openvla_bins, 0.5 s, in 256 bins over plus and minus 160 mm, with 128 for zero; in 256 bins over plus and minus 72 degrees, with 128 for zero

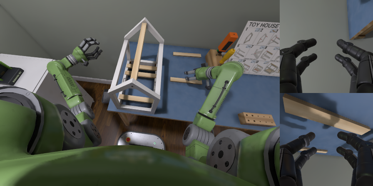R 326 -120 702, -18 -13 98, -95 28 -13, 44, tips 18 -30 147, 18 30 146, -18 30 146, -18 -30 147. L -262 -288 685, 74 -60 30, 0 44 90, 40, tips 18 28 146, 18 -28 146, -18 -28 147, -18 28 147. Base. Camera 640, 0 -44 -90

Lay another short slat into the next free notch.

137 137 117 128 102 74 89 128 128 128 128 128 128 128 128 128 128 128 128 128 128 128 128 128 128 81 128 128 128 128 128 128 128 128 128 128 128 128 128 128 128
